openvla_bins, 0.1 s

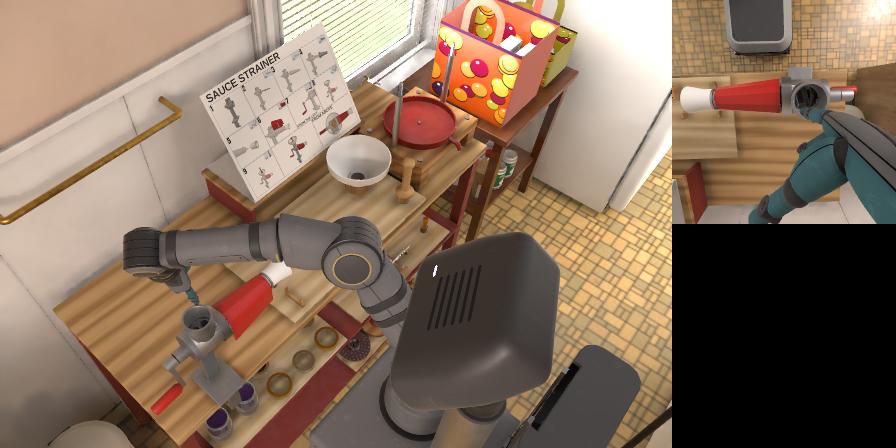R -275 68 1084, 2 -39 92, -2 92 39, 69, tips 8 -5 104, 23 120 82, 4 34 54. Base. Camera 1220, 1 -63 -78

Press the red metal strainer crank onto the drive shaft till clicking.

127 130 131 118 129 127 218 128 128 128 128 128 128 128 128 128 128 128 128
